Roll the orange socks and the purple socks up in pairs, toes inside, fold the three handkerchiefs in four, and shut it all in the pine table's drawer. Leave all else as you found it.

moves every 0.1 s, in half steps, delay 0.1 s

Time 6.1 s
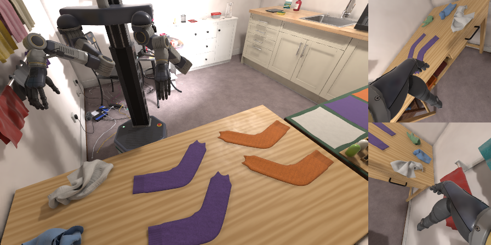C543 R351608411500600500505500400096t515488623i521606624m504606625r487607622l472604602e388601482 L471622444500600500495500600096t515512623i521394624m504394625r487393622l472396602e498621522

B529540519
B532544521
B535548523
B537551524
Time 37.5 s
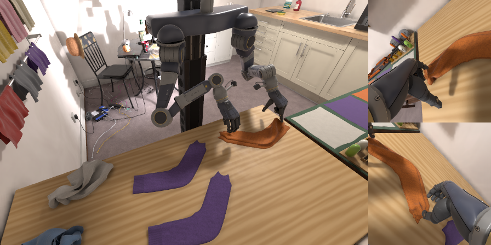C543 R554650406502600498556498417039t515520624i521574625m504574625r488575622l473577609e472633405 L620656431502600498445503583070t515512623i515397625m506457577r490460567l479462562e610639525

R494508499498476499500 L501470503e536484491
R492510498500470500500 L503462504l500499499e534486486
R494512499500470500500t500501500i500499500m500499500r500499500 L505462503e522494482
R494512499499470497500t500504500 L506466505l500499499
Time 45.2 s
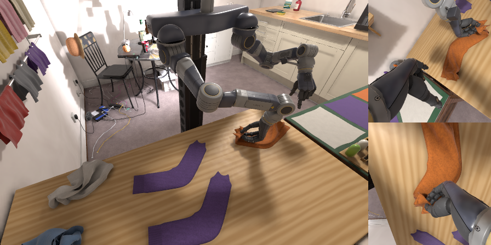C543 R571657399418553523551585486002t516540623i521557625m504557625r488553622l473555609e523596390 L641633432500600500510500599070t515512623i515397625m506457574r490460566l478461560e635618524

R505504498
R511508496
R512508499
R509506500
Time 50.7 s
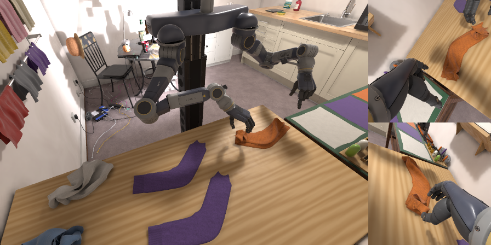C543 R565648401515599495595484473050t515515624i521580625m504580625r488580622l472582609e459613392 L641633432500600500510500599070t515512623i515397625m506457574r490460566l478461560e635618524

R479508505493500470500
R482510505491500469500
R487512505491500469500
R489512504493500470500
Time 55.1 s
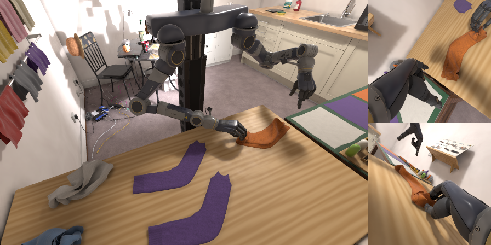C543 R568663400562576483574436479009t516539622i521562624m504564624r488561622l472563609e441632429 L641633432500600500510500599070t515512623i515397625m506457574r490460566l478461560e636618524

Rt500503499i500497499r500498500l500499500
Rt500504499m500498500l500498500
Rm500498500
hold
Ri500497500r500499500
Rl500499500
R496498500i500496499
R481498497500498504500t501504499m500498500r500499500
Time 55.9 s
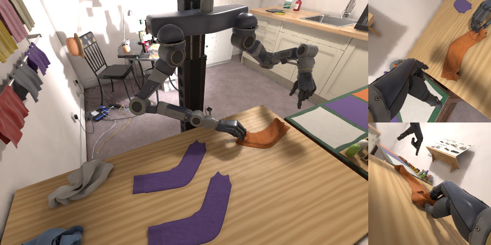C543 R568663400562576483574436479006t515540622i521560625m504562625r488559622l472560609e441632429 L641633432500600500510500599070t515512623i515397625m506457574r490460566l478461560e636618524

R465496494501498507500
R462494492503498508500
R462494492503498508500t500505498i499496499m500498499r500499500l500499500
R468492493502498510500
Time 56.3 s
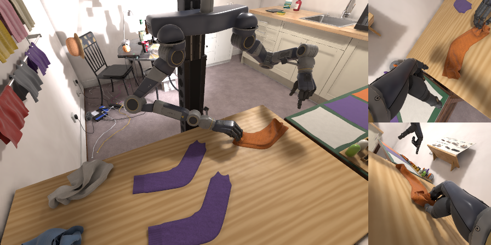C543 R562662399559579484577439479006t516540622i521560624m504561625r488558622l472560609e436626425 L641633432500600500510500599070t515512623i515397625m506457574r490460566l478461560e636618524

R471492495502498510500
R476492495503498508500
R480492495503498508500
R486490497502498510500
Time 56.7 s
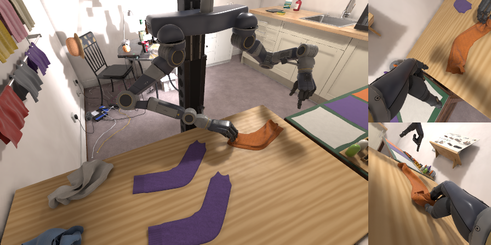C543 R555661397553583486581445479005t515540622i521560624m504561625r488557622l472559609e431618420 L641633432500600500510500599070t515512623i515397625m506457574r490460566l478461560e636618524

R492490498502498510500
R498490499505500518500
R503488499506500528500
R507486499507498530500
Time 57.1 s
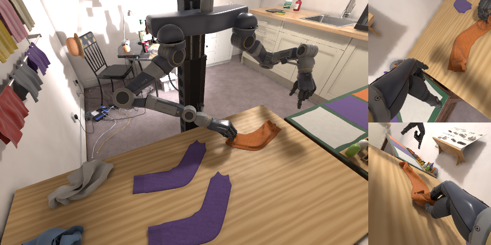C543 R553659397545589489586454479005t515540622i521560624m504561625r488557622l472559609e431611412 L641632432500600500510500599070t515512623i515397625m506457574r490460566l478461560e636618524

R509484500505498530500t501505499
R509484500505500531500
R511486501506500532500
R512486499507498530500m500498500r500499500
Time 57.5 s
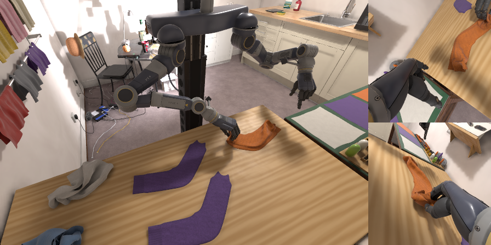C543 R554657397523597494595476478005t515540623i521559624m504561624r488557622l472559609e441599396 L641633432500600500510500599070t515512623i515397625m506457574r490460566l478461560e636618524

R513488497507498530500t501506498i500496499
R513490497506498532500l500499500
R514492498505498534500
R517494497506498537500r500499499
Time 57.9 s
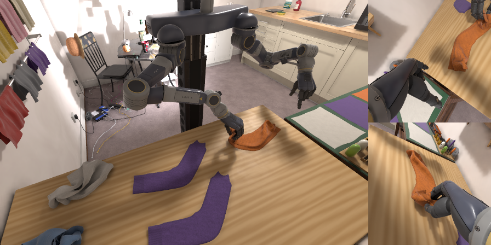C543 R556655396499600500598501479005t516540623i521559625m504560625r488557622l472559609e457584383 L641633432500600500510500599070t515512623i515397625m506457574r490460566l478461560e636618524

R519494498506498537500i500496499e592452477 Le502500496
R521494499507498535500e588462485
R521496499507498535500m500498499
R519498498507498535500
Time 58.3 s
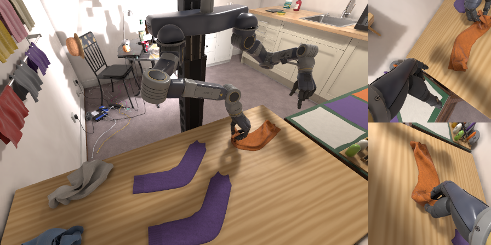C543 R560653396472596505594529481005t516540623i521559625m504560625r488556621l472558609e477574377 L641633432500600500510500600070t515512623i515397625m506457574r490460566l478461560e635618524

R520500496507498535500t500507498i500496499
R520500496505498534500
R519504498505498531500
R517506497505500531500i500495499r500499500l500499500
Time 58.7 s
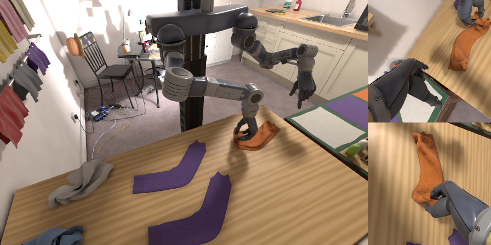C543 R563653395447584510583554485004t516540623i521559625m504559624r488556621l472558609e495573377 L641633432500600500510500599070t515512623i515397625m506457574r490460566l478461560e635618524

R517508497505500531500
R519512498505498530500
R519514498505498530500m500498500
R517514497505498531500t501508498
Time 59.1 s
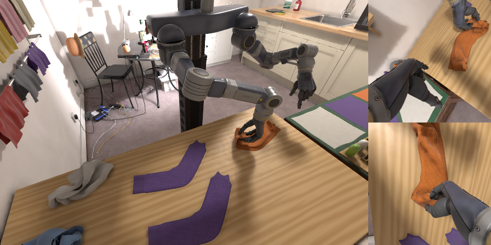C543 R567654394429569513568572488004t515540623i521558625m504559624r488555621l472557609e512577382 L642633432500600500510500599070t515512623i515397625m506457574r490460566l478461560e635618524

R517514497504498529500
R509508500501500516500i499495498m500497499r500499500l500499500
R500502500499500506500t501509497i499494498e516500512
Rr500498500e509498504
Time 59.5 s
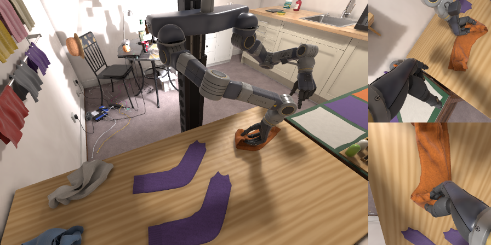C543 R571656394417553514553585491004t516540624i521558625m504559625r488555621l472557609e526582389 L642633432500600500510500600070t515512623i515397625m506457574r490460566l478461560e635618524

hold
hold
hold
R506504501500498500500
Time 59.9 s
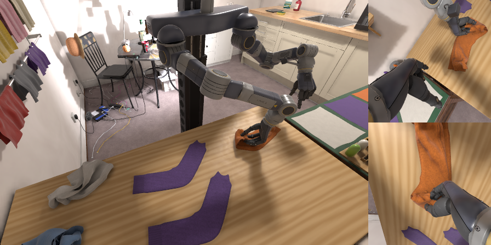C543 R570657394416553514552585491003t515540624i521558625m503559625r488553621l472556609e527581390 L641633432500600500510500599070t515512623i515397625m506457574r490460566l478461560e636618524

R512508499501496503500
R513508502502496505500
R508504502500496504500
R504502502t501508497
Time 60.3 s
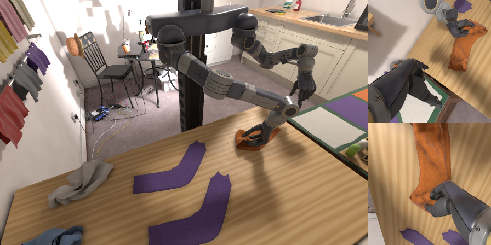C543 R573658394415551513550586493003t515540624i521558625m503559625r488553621l472556609e530583393 L642633432500600500510500599070t515512623i515397625m506457574r490460566l478461560e636618524

R500500500
Rt500505498i500496499m501498500r500502500l500501500
Rt500497500i500501500m501501500r500506500l500505500
R497498501t500493500i500503500m500503500r500508500l501507500
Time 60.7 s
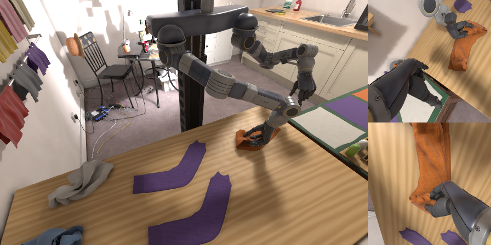C543 R574658393414550512549587493004t515540624i521558625m504558625r488554621l472556609e532584394 L641633432500600500510500599070t515512623i515397625m506457574r490460566l478461560e636618524

R499496502t500493501i500503500r500507500l500507500
Rl500504500
R497498501t500495500i500503500m500503500r500504500l500504500
Rt500497500
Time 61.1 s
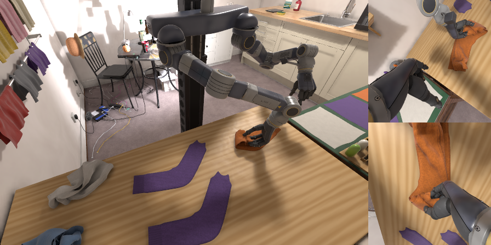C543 R574658394414550512549587493014t515532624i521561625m504561625r488562621l472564609e532584394 L642633432500600500510500599070t515512623i515397625m506457574r490460566l478461560e636618524

R497498501
hold
Rt500498500i500503500m500503500r500502500l500503500
R497498501t500498500
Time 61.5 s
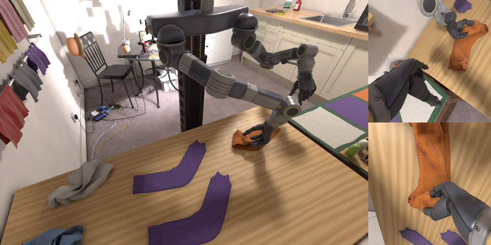C543 R574658393414550512549587493019t515530624i521564625m504564625r488565621l472566609e532584394 L642633432500600500510500599070t515512623i515397625m506457574r490460566l478461560e636618524

R500496500t500497500r500502500
R503496499500500496500
R509496500501500494500i500501500m500501500r500502500l500501500
R514494498499500493500r500501500
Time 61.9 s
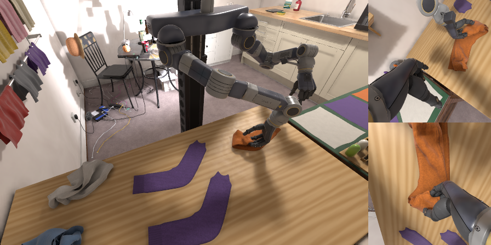C543 R574657393415551512551586493024t515527624i521566625m504566625r488567621l472569609e532583394 L642633432500600500510500599070t515512623i515397625m506457574r490460566l478461560e636618524

R519494498499500493500t500499500i500501500m500501500r500501500l500501500
R520492496499500493500
R520492496499500493500t500499500i500501500m500501500r500501500l500501500
R517492497499500493500
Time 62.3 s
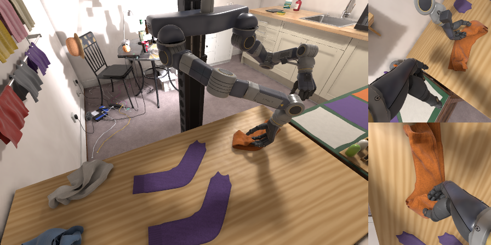C543 R579657393417555512555583493026t515526624i521567625m504567625r488568621l472570609e533583395 L642633432500600500510500599070t515512623i515397625m506457574r490460566l478461560e636618524

R509492500497500492500t500497500i500503500m500504500r500503500l500504500
R502490501497498483500i500503500r500503500e471478477
R496486500498496472500t500496500i500504500m500504500r500504500l500504500e452472458
R491484500497496470500t500496500i500504500m500503500r500504500l500503500e437470455
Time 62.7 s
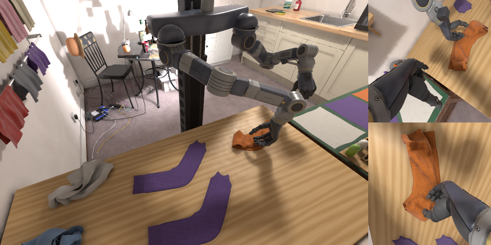C543 R582655392422562510561578492031t515524624i521570625m504571625r488571621l472573609e531580393 L642633432500600500510500599070t515512623i515397625m506457574r490460566l478461560e636618524

R492482503497498470500t500496500i500504500m500504500r500504500l500504500
R492480503497498470500t500495500i500504500m500504500r500504500l500504500
R492478503498496468500i500504500m500504500r500503500l500504500
R490476502498496468500t500495500i500504500m500504500r500504500l500504500
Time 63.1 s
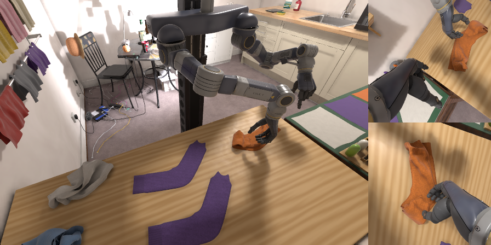C543 R581652392438578506578562492040t515519624i521575625m504575625r488575621l472577609e518575384 L641633432500600500510500599070t515512623i515397625m506457574r490460566l478461560e635618524

R487476503497496470500i500503500m500503500r500504500l500503500
R486476502497498470500t500495500i500505500m500504500r500505500l500505500
R487476503499498470500e438490485
R490484502500498482500
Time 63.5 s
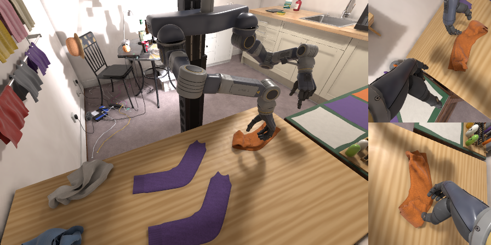C543 R580647392459591503591541493050t514514624i521579625m504579625r487580621l472582609e502572379 L641633432500600500510500599070t515512623i515397625m506457574r490460566l478461560e635618524

hold
hold
hold
R476500504497502487500t501499500m500501500r500501500
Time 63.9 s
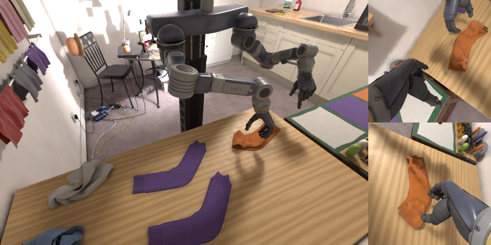C543 R580646392466594502594534494054t514512624i521582625m504581625r487582621l472585609e497571378 L641633432500600500510500599070t515512623i515397625m506457574r490460566l478461560e635618524

R455500505496506476500i500501500m500502500
R448500505496506471500
R452500507496506471500t500499500r500501500l501501500
R458502508496506471500t500499500e417510506
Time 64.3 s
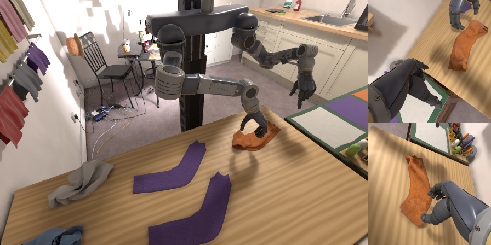C543 R573646393480598501598520490056t515512624i521583625m504583625r487583621l472585609e484572377 L641632432500600500510500599070t515512623i515397625m506457574r490460566l478461560e635618524

R461504507496506471500t500498500i500501500m500501500r500501500
R463506506496506471500r500501500
R466506505496506471500i500501500r500501500l500501500
R470506505496506471500r500501500
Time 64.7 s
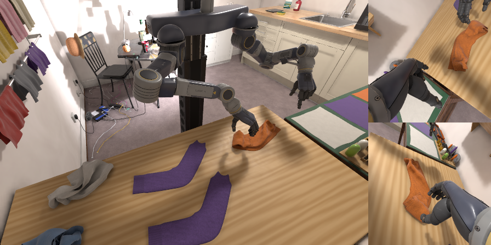C543 R566647394502600498599498485058t515510624i521583625m504584625r487584621l473586609e465576379 L642633432500600500510500599070t515512623i515397625m506457574r490460566l478461560e635618524

R473506505495506470500t500499500i500501500m500501500r500501500l500501500
R478508505495506470500r500501500
R483510503496506471500t500499500i500501500m500501500r500501500l500501500
R486512502496506471500i500501500
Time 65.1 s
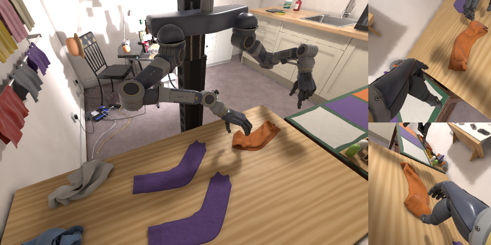C543 R561648395524597494595475481060t515509624i521584625m504584625r487585621l473587609e447592389 L641632432500600500510500599070t515512623i515397625m506457574r490460566l478461560e635618524

R488512501495506473500
R495514502497504479500
R497518501496500485500
R499526502496500489500
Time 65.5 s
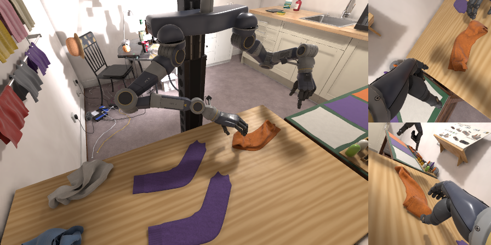C543 R560651395543590490587456479061t515509624i521585625m504585625r487585621l473588609e437608404 L641632432500600500510500599070t515512623i515397625m506457574r490460566l478461560e635618524

R502530501496500489500
R504532500497500487500
R507532499499500488500t500501500i500499500r500498500l500498500
R506524501499500493500t500506500i500496500m500499500
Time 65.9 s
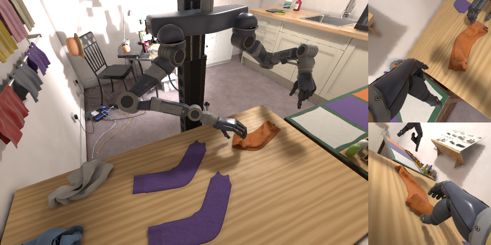C543 R561657395551585487583448480061t515509624i521585625m504585625r487585621l473588609e436616411 L641633432500600500510500599070t515512623i515397625m506457574r490460566l478461560e636618524

R504510500t500504500m500497500r500497500l500497500
R503504499t500503500i500498500m500499500l500498500
R503504499t500507500i500496500m500497500r500496500l500496500
R503504499t500511499i500494500m500496500
